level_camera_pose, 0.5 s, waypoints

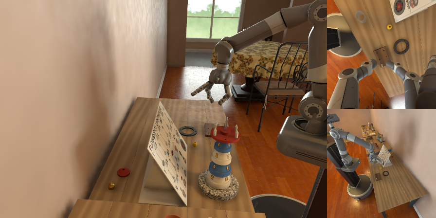R 286 516 1185, -6 100 3, -86 -6 51, 23, tips 0 -24 175, 30 125 157, 0 23 178, -30 122 159. Base. Camera 759, 0 43 90, 100 -1 0
R572629546494600503414494551023t500500500i500500500m500500500r500500500 B500500500

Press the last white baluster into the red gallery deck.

R583666578497600507457493590024t500499500r500503497
